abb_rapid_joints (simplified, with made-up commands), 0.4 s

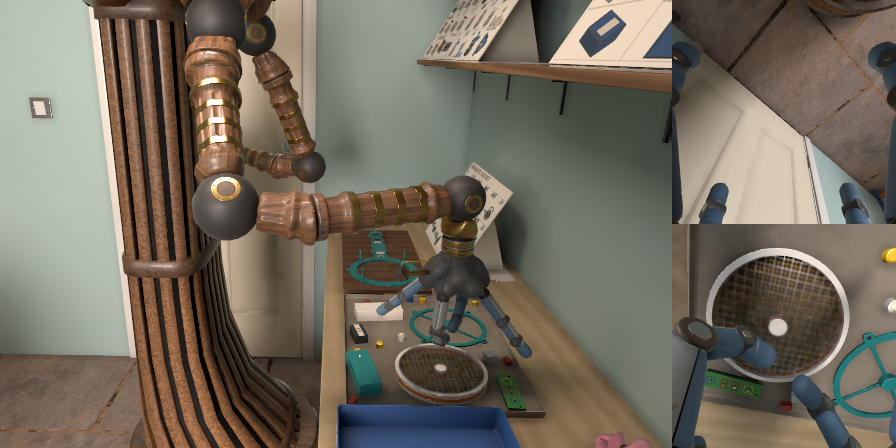R joints 84 50 -94 101 50 -94 -43, 563 -483 89, 0 0 -100, 51 86 0, 29, tips 0 -24 163, 145 0 158, 0 25 163, -145 0 158. L joints 15 27 131 118 -20 -100 -63, -117 518 1, 0 0 -100, 0 -100 0, 195, tips 0 110 179, 110 0 179, 0 -110 179, -110 0 179. Torso joints 508. Base. Camera 337 -1375 611, 0 95 -31, 100 1 2
T_ROB_R: MoveAbsJ [84.0,49.7,-94.5,100.8,49.6,-93.6,-42.5], v10, fine, tool0;
T_ROB_R: g_MoveTo 29.0;
T_ROB_R: Set_thumb [0.0,-24.1,162.7];
T_ROB_R: Set_index [145.1,-0.1,158.4];
T_ROB_R: Set_middle [0.0,24.6,162.8];
T_ROB_R: Set_ring [-145.1,-0.1,158.4];
T_ROB_L: MoveAbsJ [15.4,26.7,130.9,118.2,-20.2,-99.6,-63.1], v10, fine, tool0;
T_ROB_L: g_MoveTo 195.4;
T_ROB_L: Set_thumb [0.0,109.8,178.8];
T_ROB_L: Set_index [109.8,0.0,178.8];
T_ROB_L: Set_middle [0.0,-109.8,178.8];
T_ROB_L: Set_ring [-109.8,0.0,178.8];
Set_torso [508.0];
Set_base [0.0,0.0,0.0];

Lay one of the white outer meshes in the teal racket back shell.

T_ROB_R: MoveAbsJ [86.1,48.1,-97.0,98.0,47.7,-90.3,-45.1], v100, fine, tool0;
T_ROB_R: Set_thumb [0.0,-24.0,162.7];
T_ROB_R: Set_index [146.5,-0.1,157.4];
T_ROB_R: Set_middle [0.0,24.7,162.7];
T_ROB_R: Set_ring [-146.5,-0.1,157.4];
T_ROB_L: MoveAbsJ [15.4,26.8,130.9,118.3,-20.2,-99.6,-63.1], v10, fine, tool0;
Set_base [0.0,0.1,0.0];
